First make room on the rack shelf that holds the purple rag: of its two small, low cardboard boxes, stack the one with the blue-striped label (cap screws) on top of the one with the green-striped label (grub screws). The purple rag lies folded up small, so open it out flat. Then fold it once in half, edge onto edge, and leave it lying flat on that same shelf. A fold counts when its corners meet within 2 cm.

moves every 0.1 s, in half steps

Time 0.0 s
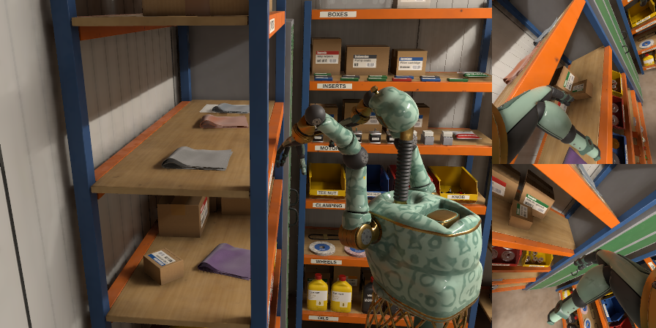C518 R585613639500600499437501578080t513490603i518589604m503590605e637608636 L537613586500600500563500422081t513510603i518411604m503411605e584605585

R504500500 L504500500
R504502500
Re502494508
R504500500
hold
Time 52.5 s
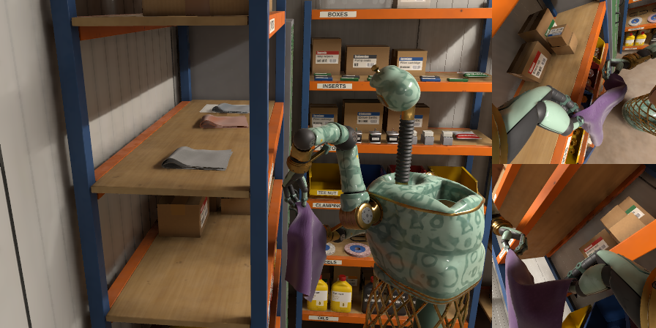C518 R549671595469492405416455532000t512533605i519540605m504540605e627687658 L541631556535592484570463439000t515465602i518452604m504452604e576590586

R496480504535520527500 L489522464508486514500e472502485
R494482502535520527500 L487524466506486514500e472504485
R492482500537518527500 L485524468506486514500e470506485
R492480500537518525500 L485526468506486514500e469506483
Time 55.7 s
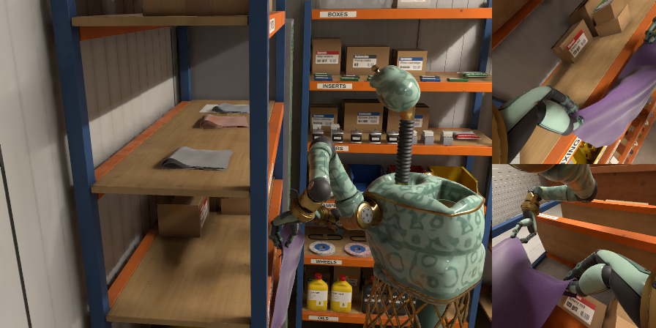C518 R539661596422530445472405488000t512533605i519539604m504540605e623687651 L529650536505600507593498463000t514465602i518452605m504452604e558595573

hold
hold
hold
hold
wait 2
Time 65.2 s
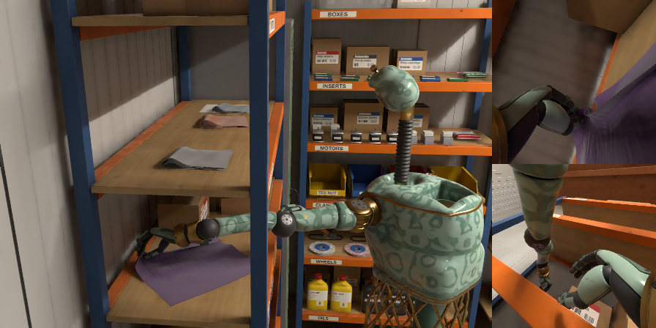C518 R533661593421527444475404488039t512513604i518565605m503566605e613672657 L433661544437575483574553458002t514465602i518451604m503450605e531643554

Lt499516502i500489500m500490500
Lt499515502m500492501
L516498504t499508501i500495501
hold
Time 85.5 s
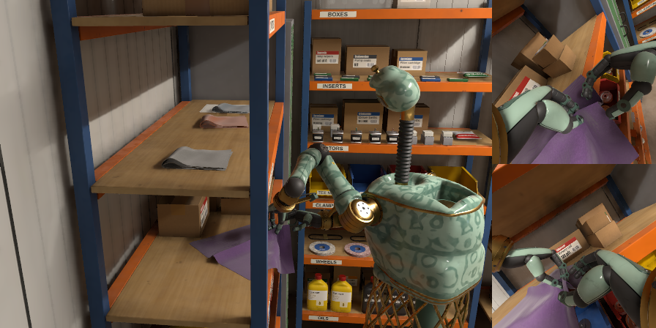C518 R536663592433510427426489566036t513515604i518564605m503565605e614677651 L526664586503600502563500422000t514463603i519452605m504453604e561610611

R502502498e488478504
R502502500e488476510
R496502494t500504500i500497500m500498500e488482498
R490502486t500501500i500499500
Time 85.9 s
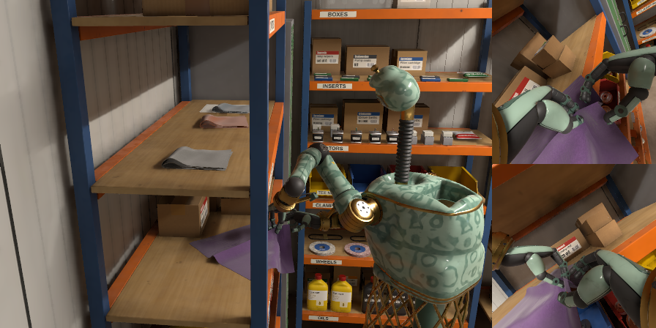C518 R535663591432510427427490567035t513516604i518563605m503564605e611673652 L526664586503600502563500422000t514463603i519452605m504453604e561610611

R492500488t500505500i500497500m500498500
Rt500499500i500501500
Rt500499500i500501500
Rt500502500i500497500m500497500
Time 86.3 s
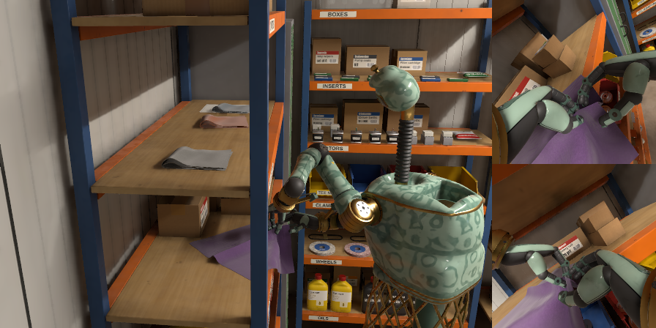C518 R534663590432511427426490567034t513516604i518563605m503563605e610673650 L526664586503600502563500422000t514463603i519452605m504453604e561610611

Rt500504500m500495500
R504500500i500496500m500495500
Rt500504500i500496500m500495500
Rt500504500i500496500m500495500
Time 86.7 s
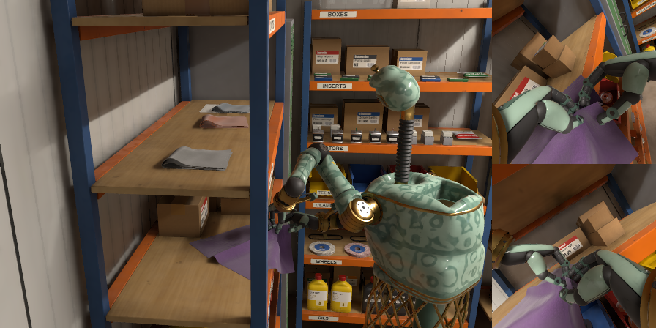C518 R534663590432510427426490567025t513520604i518558605m503557605e610673650 L526664586503600502563500422000t514463603i519452605m504453604e561610611

Rt500504500i500496500m500495500
Rt500504500i500496500m500495500
Rt500504500i500496500m500495500
Rt500504500i500495500m500495500
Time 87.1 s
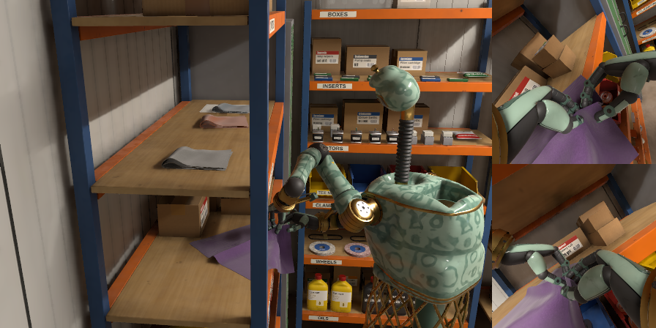C518 R534663590432510427426490567013t513525604i518553605m503550606e611673650 L526664586503600502563500422000t514463603i519452605m504453604e561610611

Rt500504500i500495500m500494500
Rt500504500i500495500m500494500
Rt500504500i500495500m500494500
Rt500504500i500494500m500494499
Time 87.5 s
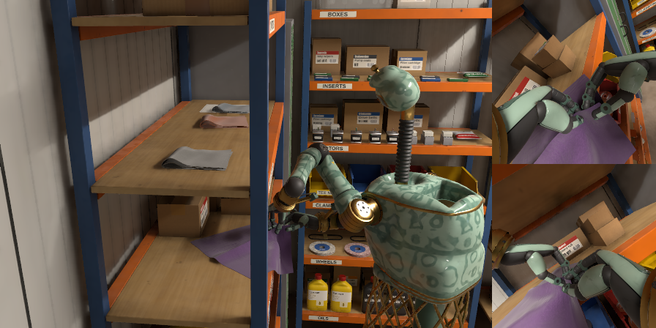C518 R534663590432511427427490567003t513530604i518548606m503544606e611673650 L526664586503600502563500422000t514463603i519452605m504453604e561610611

Rt500504500i500494500m500493499
Rt500505500i500493499
Rt500506500i500492498
Rt500507499
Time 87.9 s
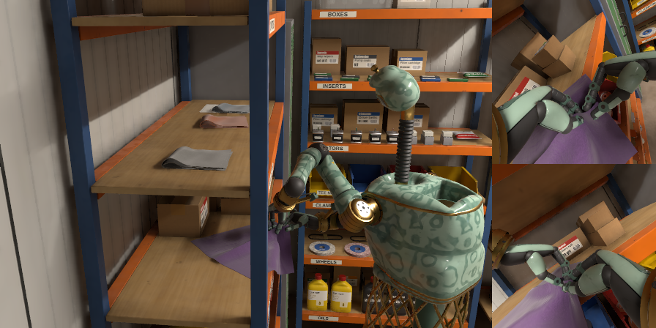C518 R533663590432510427427490567000t513531606i518545606m502542607e610673650 L526664586503600502563500422000t514463603i519452605m504453604e561610611

Rt500508498i499493498m501494498
Rt501517494i498487495m502491496
Rt502524490i497482492m502489494
Rt502526488i498481491m501488493
Li498511496
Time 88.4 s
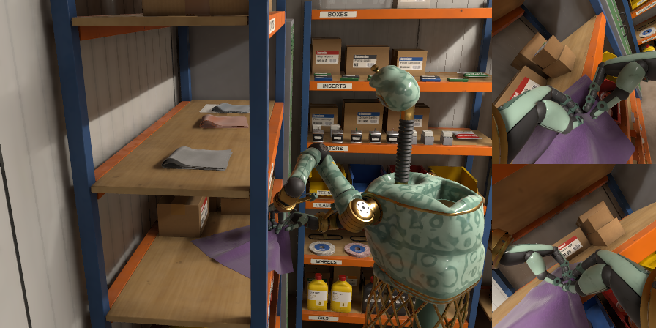C518 R533663590432511427427490567000t513532605i518543606m504542608e610673650 L526664586503600502563500422000t514464603i519452605m504454604e561610611

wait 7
Lm500504499
hold
Li498511496
Lt502485494m500503498
hold
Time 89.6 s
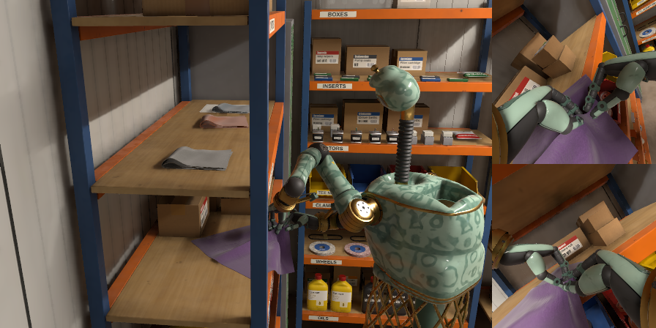C518 R533663590432511427427490567000t513532605i517543606m505542607e610673650 L526664586503600502563500422000t512465603i517453605m504454604e561610611

Li499512495m500503498
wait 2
Lt502490496i500508497m500501500
Lt501502500i501499499m500495501
Lt501511501i501493500m500491501
Lt501512501i500491500m500491501
Lt500511501
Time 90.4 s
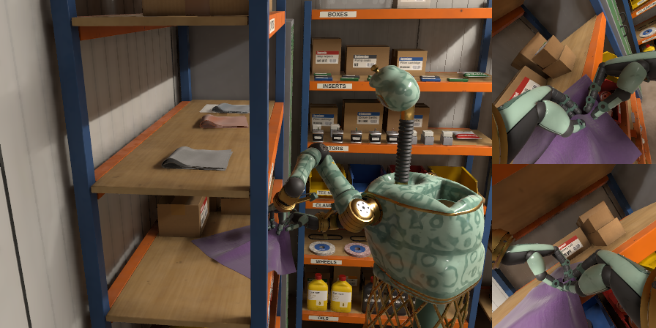C518 R534663590432510427426490567000t513532605i517543606m505542607e610673650 L526664586503600502563500422013t513472604i518447605m503447605e561610611

Lt500505500
Li500499500
L504498498t500503500i500497500m500497500
L498486492i500497500m500496500
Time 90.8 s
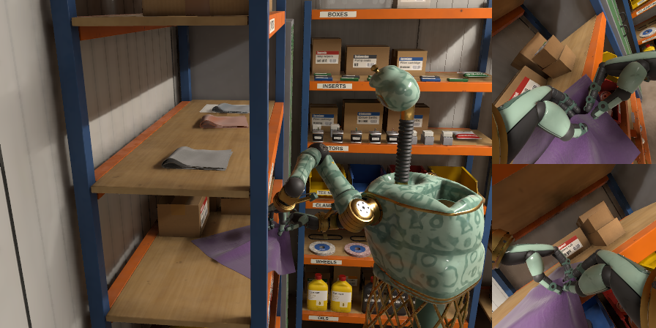C518 R534663590432510427426490567000t513532605i517543606m505542607e611673650 L526664586503600502563500422022t513478604i518444605m503444605e561610611

L488472486t500503500i500497500
L475472477498500502500t500505500i500495500m500495500e487482472
L463482467t500504500i500497500m500497500e479480461
L453492457496500504500t500507500i500493500m500493500e463490455
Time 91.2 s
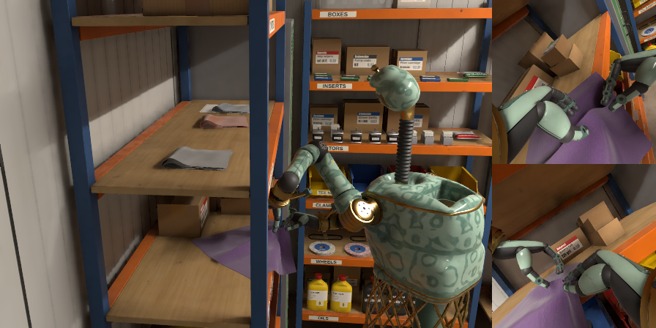C518 R534663590432510427426490567000t513532605i517543606m505542607e610673650 L521659582502600502563500422030t513482604i518439605m503439605e558606605

L447496450494500506500t500503500i500497500m500497500e453502455
L444500448496500506500t500508500i500492500m500493500e453508453
L445500450496500506500t500503500i500498500m500498500e455510449
L445500450494500508500t500509500i500492500m500492500e457514449
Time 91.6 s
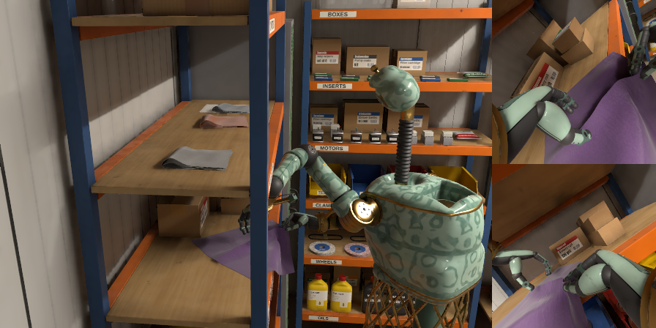C518 R533663590432511427426490567000t513532605i517543606m505542607e611673650 L506659570499600499563499422044t513489604i518432605m503432606e549607594

L445500450494500508500t500502500i500498500m500498500e458516447
L445498450494500508500t500509500i500491500m500491500e460520443
L445498450t500502500i500498500m500498500e464524441
L449500451496498506500t500509500i500492500m500492500
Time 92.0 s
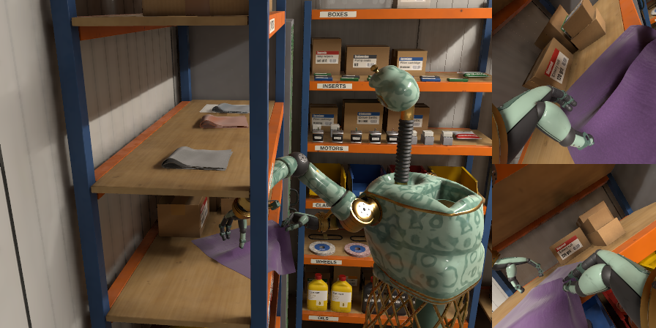C518 R534663590432511427426490567000t513532605i517543606m505542607e611673650 L495658560495600495562499422057t512495605i518426605m503426606e541610582

L457500459496498506500
L475500477
L496498492498500504500
hold
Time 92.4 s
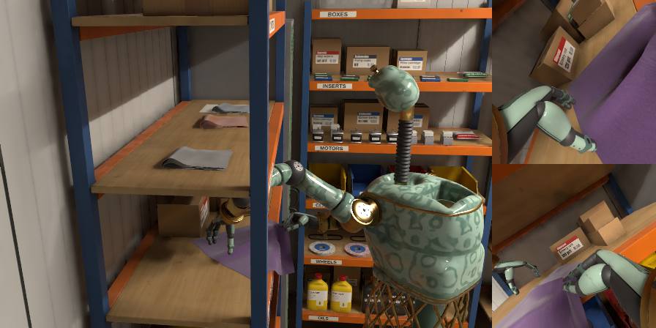C518 R533663590432511427426490567000t513532605i517543606m505542607e611673651 L486659552493600494563500422070t512502604i518420605m503420606e539612575

hold
hold
hold
L502520498508500492500
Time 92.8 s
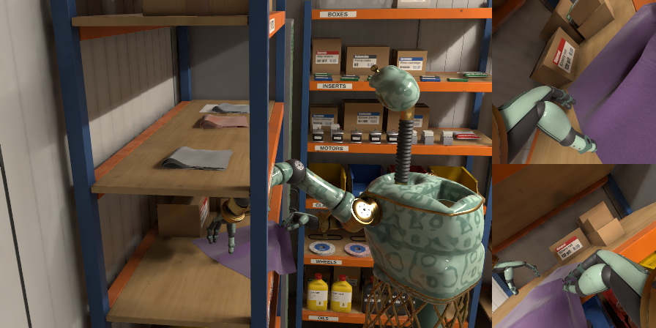C518 R534663590432510427427490567000t513532605i517543606m505542607e611673651 L486658553492599493563500422070t512502604i518420605m503420606e539612576

L504538498514498486500
L504536500512498490500
L506526502t500497500i500502500m500502500
L506512502t500494501i500504501m500501500
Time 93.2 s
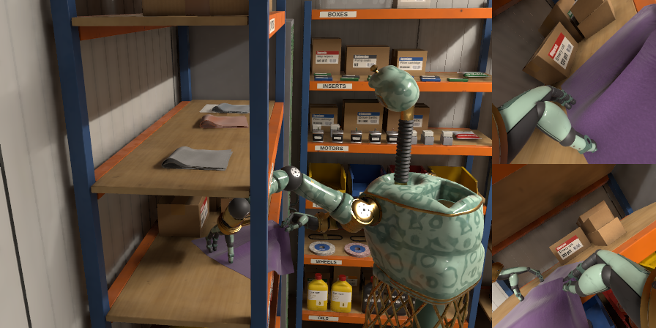C518 R533663590432511427426490567000t513532605i517543606m505542607e611673651 L486666553499600501563501423069t512502604i518420605m503420605e536615572

Lt500497500i500503500m500503500
Lt501495501i500503500m500502500
L502504500500500498500t501487501i500507500m500504500
Lt502478499i500513500m500508500
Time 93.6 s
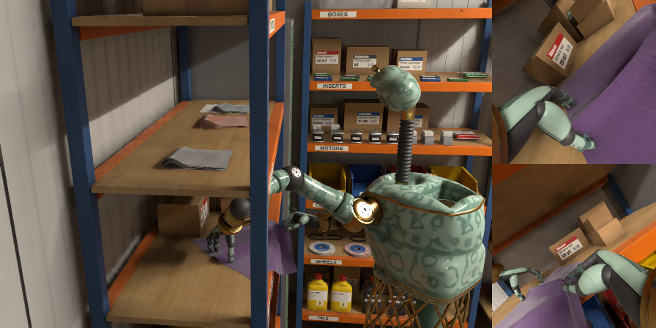C518 R534663590432510427427490567000t513532605i517543606m505542607e611673650 L486666553499600500563501423061t512498605i518425606m503422605e536616572

Lt502477499i500513500
R502500498 L504504500500500500500t502480497i500512499m500509499
Lt501484496i500512498m500512499
Lt500493498m500511499
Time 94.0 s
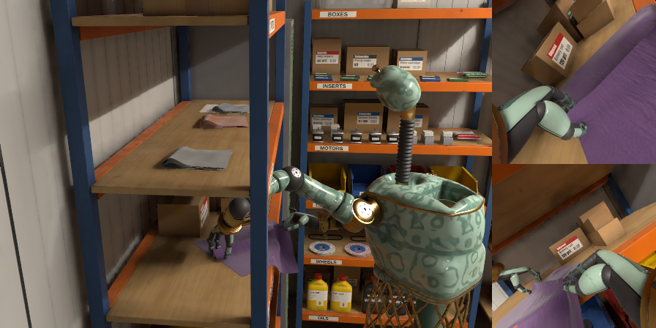C518 R534663590432510427426490567000t513532605i517543606m505542607e611673650 L486666553500600500563500423024t514473603i518441605m503434604e536616572

Lt499500500i500505499
Lt499504501i500501500m500504500
Lt500504501i500499501m500502501
Lt500504501
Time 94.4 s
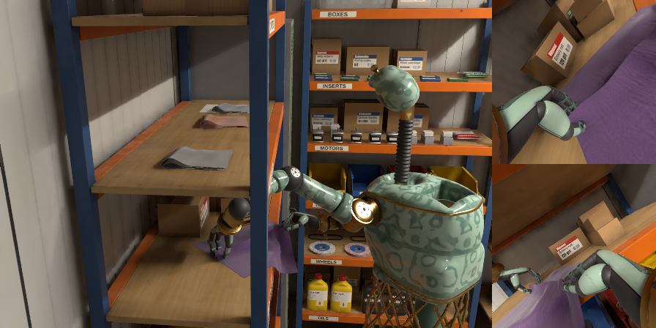C518 R534663590432510427427490567000t513532605i517543606m505542607e611673650 L486666553500600501563501423017t513473603i518445604m503441604e536616572

Lt500506501i500497501m500499501
Lt500510502i500492501m500495501
Lt500512502i500489501m500492501
Lt500511501i500489501m500492501
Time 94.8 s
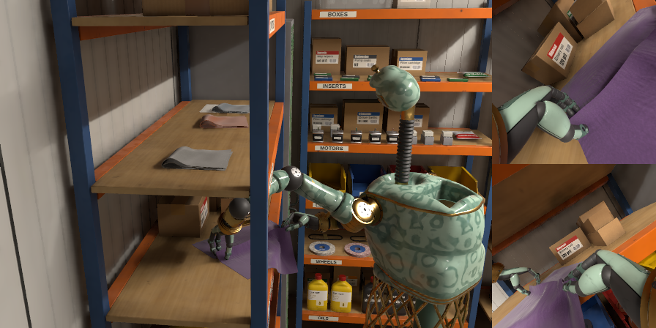C518 R534663590432510427426489567000t513532605i517543606m505542607e611673650 L486665553500600501563501423030t513481604i518439605m503438605e536616572

Lt500510500i500492500m500494500
Lt500508500i500494500m501496500
Lt500506500m501497500
Lt500499500i500502500m500502500
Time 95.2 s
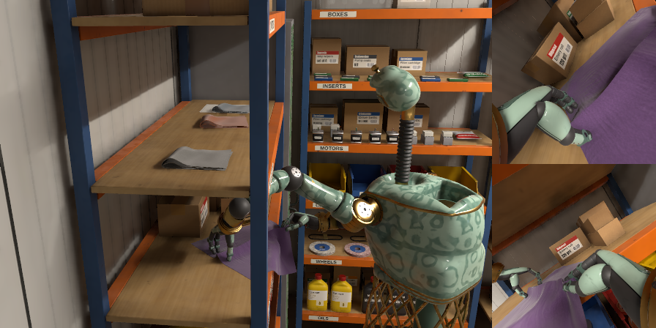C518 R534663590432510427426490567000t513532605i517543606m505542607e611673650 L486666553500600500563500423045t513489605i518432606m504432605e536616572

Lt500490499i500505499
Lt501481497i500511498m500506499
Lt502476495i500514498m500507499
Lt502480495i500512498m500507499
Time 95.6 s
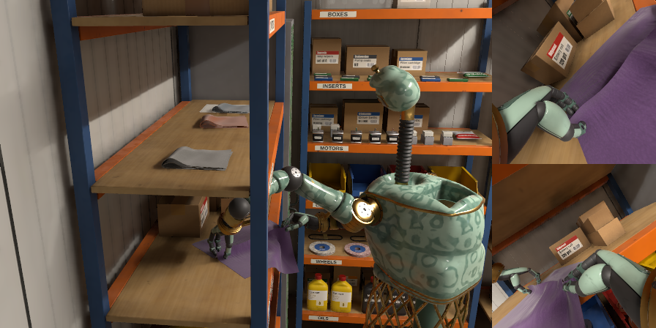C518 R533663590432511427426490567000t513532605i517543606m505542607e611673650 L486666553500600500563500423017t514470601i518444604m504438604e536616572

Li500509498m500507499
Lt498512504i500496502m500501502
Lt498510504i500496502m500498501
Lt499501502i500501501m500500501
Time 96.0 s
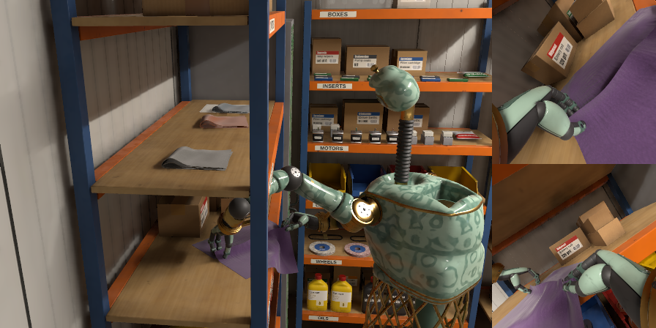C518 R534663590432510427427489567000t513532605i517543606m505542607e611673650 L486666553500600500563501423017t513473603i518445605m504441604e536616572

Lt501487496i500508498m500504499
Lt502485495i499510497m500506499
Lt502486495i499510497m500506499
L504498500t501490496
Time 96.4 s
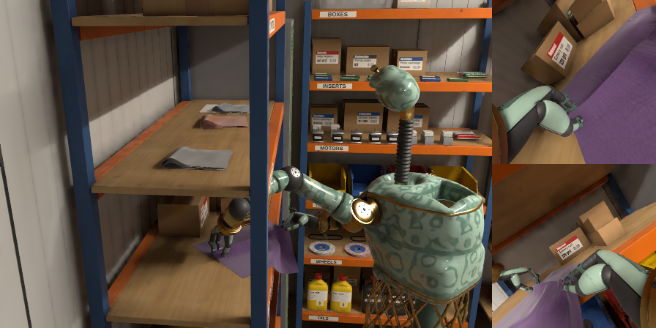C518 R533663590432510427426490567000t513532605i517543606m505542607e611673650 L486666553500600500563500423003t514464601i517451603m504446604e536616572

L506498500502500502500t501490496i500508497m500504499
Lt501489495i500510496m500504499
Li500510497
Lt501489495
L506500500500500502500t501488495
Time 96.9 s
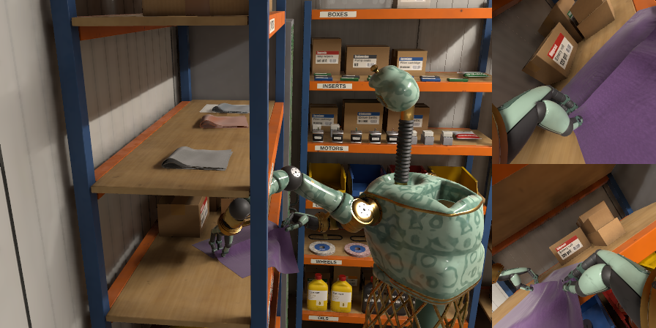C518 R534663590432510427426490567000t513532605i517543606m505542607e611673650 L486666553499600501563502423000t514463601i518451604m504450603e536615572

L504500500502500502500i499511496m500502500
Lt501487495
hold
L506500500i500512495m500502499
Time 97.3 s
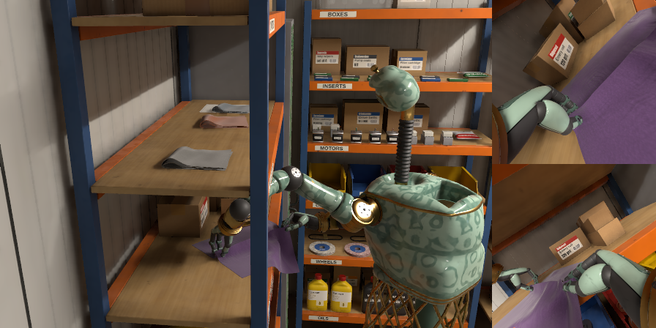C518 R534663590432510427426490567000t513532605i517543606m505542607e611673650 L486666553498600502563503423000t513463602i517451605m503451603e536615571

Lt502487494m500503499
hold
Lt502487494
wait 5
R504488502500498500500 L508488498502496504500
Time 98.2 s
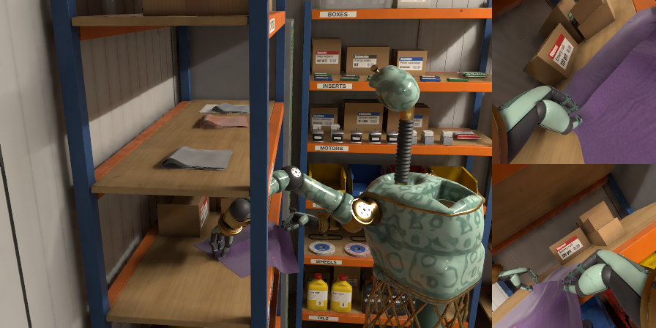C518 R534663590432510427426490567000t513532605i517543606m505542607e611673650 L486666553498600502563503423000t513462602i519451604m503451603e536615571

R504476502500494500500 L512474494506494506500e502498496
R506468502498492500500 L516466490508492508500
R506464500498492498500 L520462487508490508500
R506462500500492498500 L524458483510490510500
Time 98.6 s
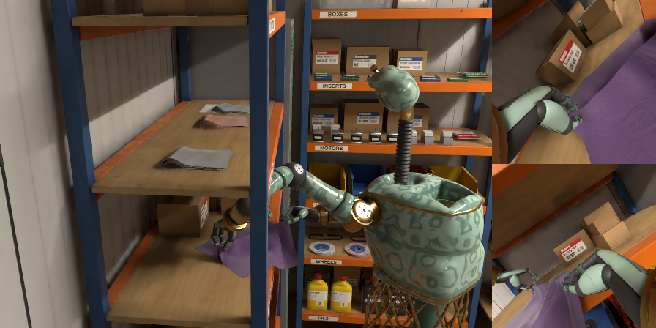C518 R534657590436510424423491563000t513532605i517543606m505542607e609668653 L488659551493599507568510427000t513462602i519451604m503452603e539612571

R506460502500492500500 L527456477510488510500
R506458502498488500500 L537454469510482512500
R508458502498482500500 L547454465508476512500
R510458502498480500500 L559454460508472510500t502487494e524476497
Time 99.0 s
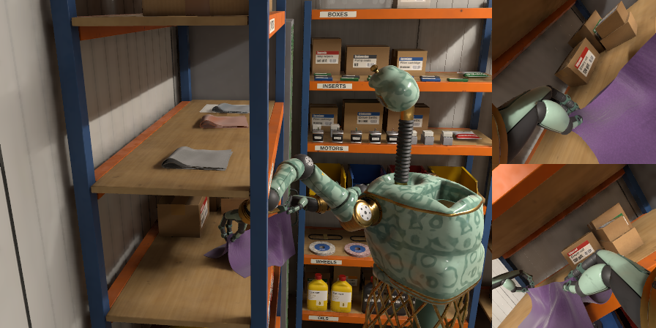C518 R534648590444510418417492555000t513532605i517543606m505542607e608661657 L495649544482598513576522438000t513462602i519452604m503452603e545605569

R510458504498478500500 L569454458508472510500
R510462502496478500500 L571460460504472508500i498513495
R510468502496480500500 L571464464502472502500
R508474500498482500500 L569468470500474494500e516488508
